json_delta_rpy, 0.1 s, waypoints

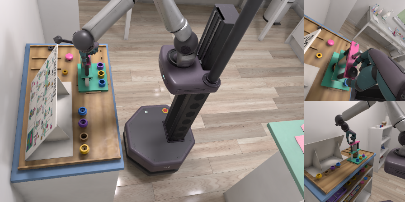R 524 0 223, 0 0 -100, -21 -98 0, 24, tips 14 20 125, 15 74 125, 7 44 73, -10 41 63, -22 40 58. Base. Camera 546 880 1116, -25 -55 -79, -97 19 17

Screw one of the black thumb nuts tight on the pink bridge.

{"arm": {"position": {"x": -1.6, "y": -0.1, "z": 1.0}, "rotation": {"roll": 0.0, "pitch": 0.1, "yaw": 32.0}, "thumb": {"thumb_x": 0.2, "thumb_y": 0.2, "thumb_z": 0.0}, "index": {"index_x": 0.0, "index_y": -0.1, "index_z": 0.0}, "middle": {"middle_x": 0.0, "middle_y": 0.1, "middle_z": 0.8}, "ring": {"ring_x": -0.1, "ring_y": 0.0, "ring_z": -0.1}, "little": {"little_x": 0.7, "little_y": 0.1, "little_z": 0.5}}, "base": {"forward": -0.3, "left": 0.4, "turn_left": 0.0}}
